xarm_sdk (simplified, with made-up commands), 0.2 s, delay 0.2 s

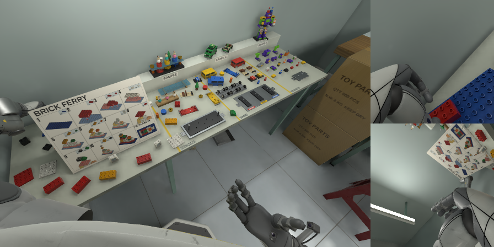R 228 -133 334, 13 28 95, 43 85 -31, 104, tips 9 -10 133, 25 112 135, 7 113 135, -11 113 131. L 505 800 54, 2 2 -100, -90 -44 -3, 17, tips 16 -27 121, 18 -72 123, 7 -48 70, -11 -46 63. Base. Camera 125 17 702, 59 11 -80, 19 -98 0
right.set_servo_cartesian([228.5, -132.8, 334.5, -18.0, -1.0, -26.9])
right.set_gripper_position(850)
right.move_thumb(8.8, -10.0, 133.1)
right.move_index(24.9, 112.3, 134.9)
right.move_middle(6.5, 112.7, 135.3)
right.move_ring(-11.4, 113.1, 131.3)
left.set_servo_cartesian([505.3, 799.7, 53.6, -178.5, 0.6, -63.8])
left.set_gripper_position(136)
left.move_thumb(16.0, -27.4, 121.1)
left.move_index(17.8, -72.4, 122.5)
left.move_middle(7.1, -47.9, 70.4)
left.move_ring(-11.3, -45.8, 62.5)
base.move(0.0, 0.0, 0.0)

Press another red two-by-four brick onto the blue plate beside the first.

right.set_servo_cartesian([228.4, -133.0, 334.3, -18.0, -1.0, -26.9])
right.move_thumb(8.8, -9.9, 133.1)
right.move_index(24.9, 112.2, 134.9)
right.move_middle(6.5, 112.7, 135.4)
right.move_ring(-11.4, 113.0, 131.4)
left.set_servo_cartesian([472.7, 775.7, 77.5, -179.3, 1.0, -88.5])
left.set_gripper_position(190)
left.move_thumb(15.8, -23.9, 121.6)
left.move_index(17.2, -78.1, 123.1)
left.move_middle(7.1, -47.1, 79.6)
left.move_ring(-11.3, -43.9, 69.9)
base.move(-0.1, 0.2, 0.0)
